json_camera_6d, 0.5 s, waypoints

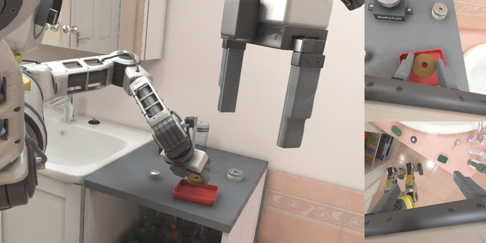R 76 -6 381, -11 96 27, 36 29 -89, 110. L 40 144 970, 33 56 76, 81 24 -53, 46. Base. Camera 453, 11 -96 -27
{"right": {"position": [0.076, -0.006, 0.381], "rotation": [0.927, -0.004, 0.376, 0.361, 0.290, -0.886], "gripper": 0.110}, "left": {"position": [0.040, 0.144, 0.970], "rotation": [0.481, -0.793, 0.374, 0.810, 0.240, -0.535], "gripper": 0.046}, "base": [0.000, 0.000, 0.000]}

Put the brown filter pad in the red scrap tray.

{"right": {"position": [0.075, -0.005, 0.380], "rotation": [0.926, -0.003, 0.377, 0.361, 0.290, -0.886], "gripper": 0.110}, "left": {"position": [0.038, 0.178, 0.973], "rotation": [0.484, -0.790, 0.377, 0.809, 0.239, -0.538], "gripper": 0.039}, "base": [0.000, 0.000, 0.000]}
